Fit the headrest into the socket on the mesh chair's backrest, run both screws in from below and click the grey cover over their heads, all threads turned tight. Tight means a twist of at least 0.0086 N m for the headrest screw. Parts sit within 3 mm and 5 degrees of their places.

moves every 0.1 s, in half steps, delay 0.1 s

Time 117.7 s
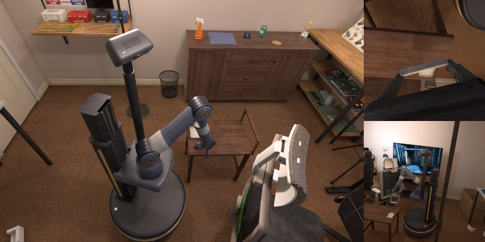C547 R546793459499587549409519463105e524661422

R536462362444498448500
R527468404460498463500
R512484460481500482500
R502498490
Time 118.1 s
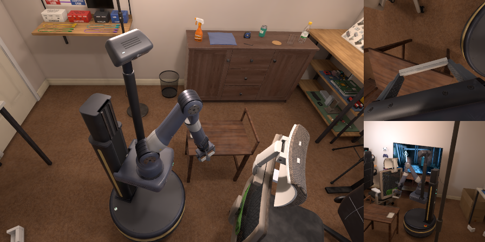C547 R552786433530594515419533452105e512649417

hold
hold
hold
R510482472488498487500
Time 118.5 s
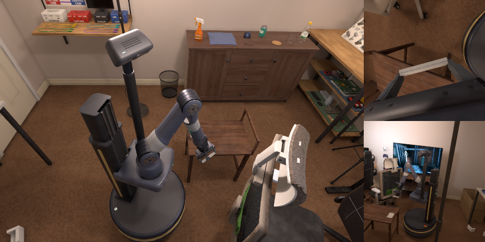C547 R552786431532594512420534451105e512649417

R521460442475496472500
R531438417463496461500
R542420399453496453500
R555408396448496447500
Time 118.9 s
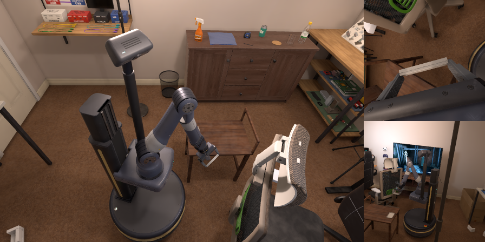C547 R558775418552585494430539441105e506645415

R567396401444498443500
R568384416444496443500
R564374430446494441500
R555368441447494440500
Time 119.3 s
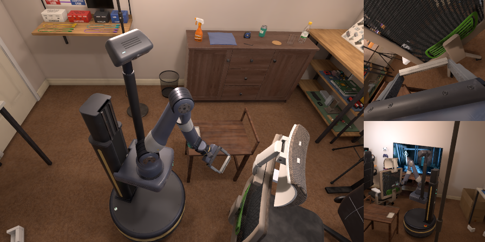C547 R572752398582549469449536422105e503642411

R546366443447496440500
R540374433447502443500
R538388419447506443500
R530412404447510446500
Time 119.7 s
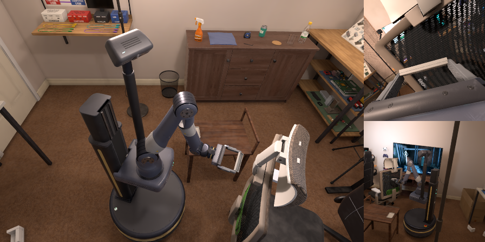C547 R582724384592496461463521410105e507643406

R518436399449514451500
R504460411458514462500
R494478433471512473500
R493490461484506485500
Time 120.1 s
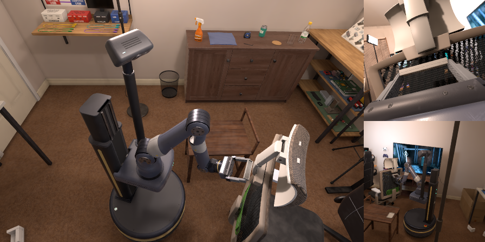C547 R585712365581455462458502409105e521654391

hold
hold
hold
hold
hold
